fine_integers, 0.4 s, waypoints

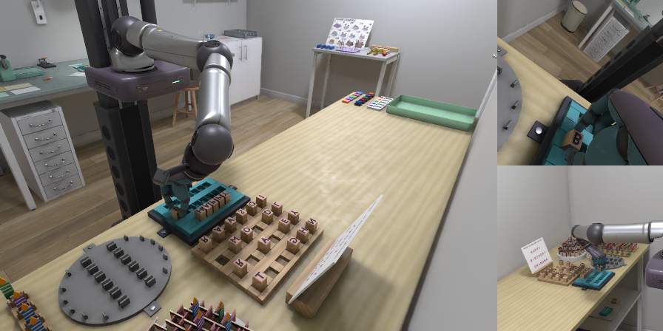R 535 -219 46, -1 -1 -100, -100 -2 1, 13, tips 16 27 124, 16 65 126, 7 45 63, -10 43 56, -22 42 51. Camera 1024 -537 503, -55 66 -51, 76 65 2
53503,-21907,4604,22323,-21870,-30,1318,1554,2682,12399,1626,6522,12565,685,4478,6277,-1043,4260,5593,-2212,4165,5067

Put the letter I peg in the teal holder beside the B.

53884,-21304,7767,23477,-20625,0,1458,1554,2582,12399,1528,6764,12501,589,4338,7349,-1034,4018,6509,-2081,3914,5828
